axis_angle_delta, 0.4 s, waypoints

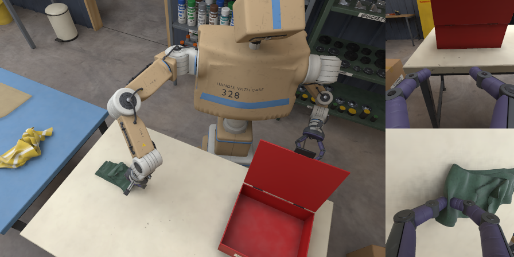R 375 -444 29, -16 -35 -92, -35 -85 39, 1, tips 0 -11 143, 0 7 142. L 200 310 74, 93 -33 -17, -33 -94 1, 58, tips 0 38 146, 0 -37 147. Base. Camera 802 -158 1025, -59 -5 -80, -9 100 1

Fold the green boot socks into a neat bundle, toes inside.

right position: -0.9 -2.0 3.8; rotation: 0.90 -0.41 -0.17 7.4; gripper: 0.0; thumb: 0.0 2.5 -1.4; index: 0.0 -3.2 -2.2
left position: 0.0 0.0 0.0; gripper: 5.8; thumb: 0.0 0.1 0.0; index: 0.0 -0.1 0.0
base: 0.0 0.0 0.0
